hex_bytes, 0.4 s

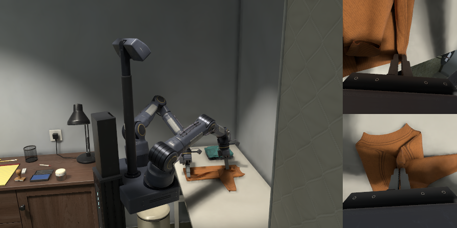R 330 905 1815, 13 97 -21, -2 -21 -98, 3. L 81 917 1738, 6 83 -55, 9 -56 -82, 7. Base. Camera 1702, -1 29 96, 100 3 0

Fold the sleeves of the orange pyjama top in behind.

8037EA7BE8067FA80DC658017B97817FD7FA7FBCE5800800800
